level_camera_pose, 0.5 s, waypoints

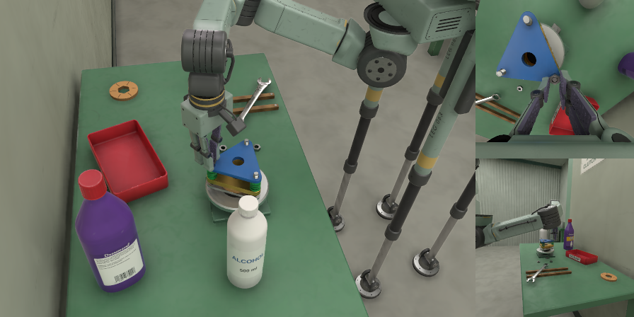R -44 674 635, 0 100 1, -68 1 -73, 17. Base. Camera 816, 1 73 68, 100 -2 0
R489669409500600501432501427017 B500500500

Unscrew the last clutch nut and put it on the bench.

R489668407501600500533500406012
